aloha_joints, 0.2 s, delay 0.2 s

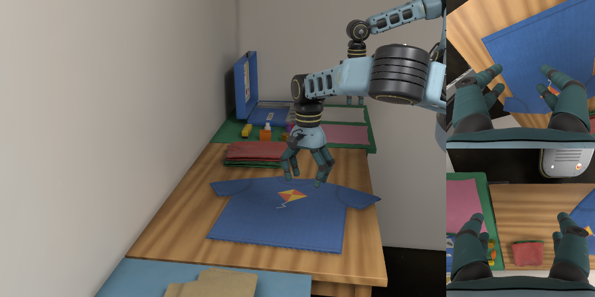R joints 24 132 -28 125 -56 71 100, 318 -420 223, 0 0 -100, 0 100 0, 112, tips 19 -66 131, 19 66 131, -19 66 131, -19 -66 131. L joints 118 38 -119 108 -72 73 38, 446 137 153, 0 0 -100, 91 -41 0, 59, tips 19 38 131, 19 -36 131, -19 -36 131, -19 36 131. Torso joints 649. Base. Camera 397 1295 624, 20 -92 -33, -98 -21 -3
[2.053, 0.664, -2.077, 1.885, -1.263, 1.279, 0.656, 0.52, 0.019, 0.038, 0.131, 0.019, -0.036, 0.131, -0.019, -0.036, 0.131, -0.019, 0.036, 0.131, 0.410, 2.306, -0.482, 2.178, -0.980, 1.246, 1.748, 1.00, 0.019, -0.066, 0.131, 0.019, 0.066, 0.131, -0.019, 0.066, 0.131, -0.019, -0.066, 0.131, 0.649, 0.000, 0.000, 0.000]

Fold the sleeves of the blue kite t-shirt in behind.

[2.008, 0.778, -2.189, 1.968, -1.387, 1.180, 0.888, 0.47, 0.019, 0.034, 0.131, 0.019, -0.034, 0.131, -0.019, -0.034, 0.131, -0.019, 0.034, 0.131, 0.409, 2.306, -0.482, 2.178, -0.980, 1.245, 1.749, 1.00, 0.019, -0.066, 0.131, 0.019, 0.066, 0.131, -0.019, 0.066, 0.131, -0.019, -0.066, 0.131, 0.649, 0.000, 0.000, 0.000]
